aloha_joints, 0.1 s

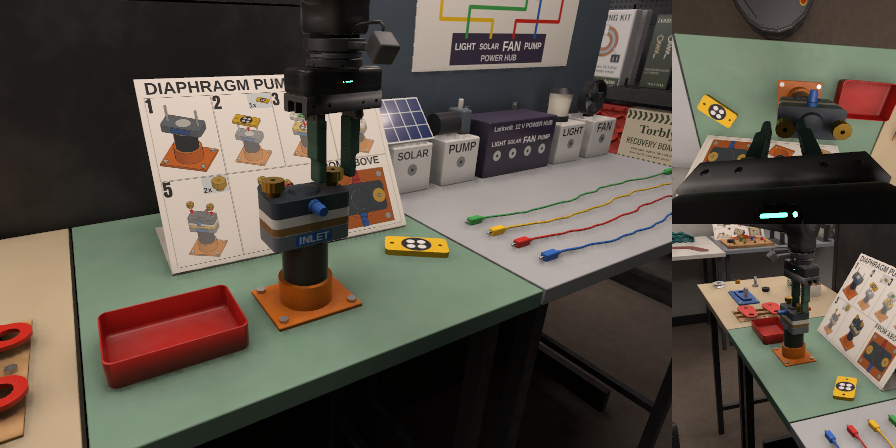R joints -70 37 66 0 77 -167, 312 502 179, 0 0 -100, -84 55 0, 36. Torso joints 430. Camera -204 329 340, 87 29 -40, 32 -95 1
[-1.221, 0.643, 1.158, 0.003, 1.343, -2.911, 0.32, 0.430]

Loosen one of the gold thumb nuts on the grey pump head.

[-1.222, 0.639, 1.164, 0.000, 1.333, -2.613, 0.32, 0.430]
